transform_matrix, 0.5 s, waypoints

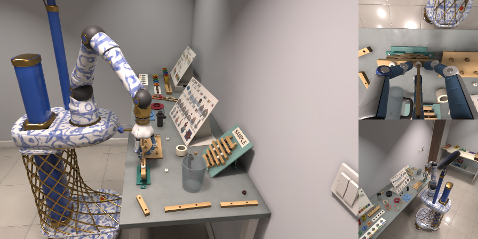R 366 -322 102, -1 -1 -100, 49 87 -1, 28, tips 0 -22 146, 19 11 146, -19 11 146. Base. Camera 371 -1182 701, 15 88 -45, 99 -14 5
matrix: -0.871 0.491 -0.005 0.366 0.491 0.871 -0.005 -0.322 0.002 -0.007 -1.000 0.102; gripper: 0.028; thumb: 0.000 -0.022 0.146; index: 0.019 0.011 0.146; middle: -0.019 0.011 0.146
base: 0.000 0.000 0.000

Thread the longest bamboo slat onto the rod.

matrix: -0.871 0.491 -0.005 0.366 0.491 0.871 -0.005 -0.322 0.002 -0.007 -1.000 0.152; thumb: 0.000 -0.022 0.147; index: 0.019 0.011 0.147
